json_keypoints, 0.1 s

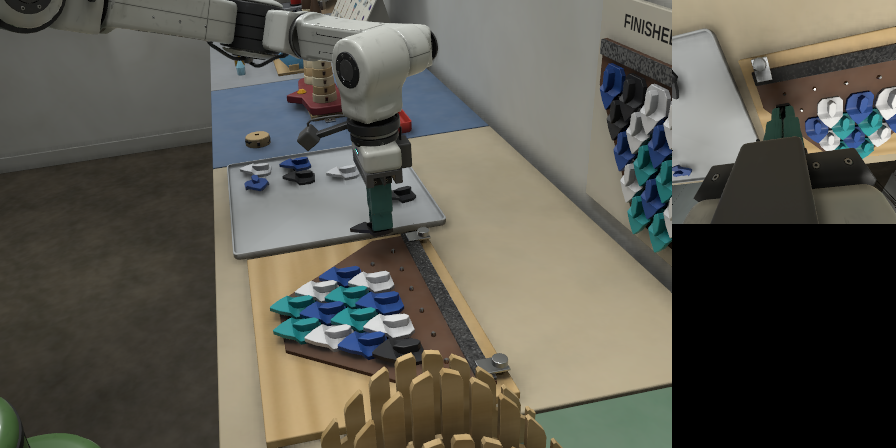R 797 -133 876, 1 0 -100, -1 -100 0, 6. Base. Camera 627 -957 1334, 11 87 -48, 98 -18 -10
{"arm": {"points": [796.1, -133.3, 995.5, 796.8, -119.6, 875.6, 796.6, -146.0, 875.5]}, "base": [0.0, 0.0, 0.000]}

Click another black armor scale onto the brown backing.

{"arm": {"points": [779.9, -155.8, 988.5, 780.3, -145.4, 868.6, 780.1, -165.4, 868.5]}}
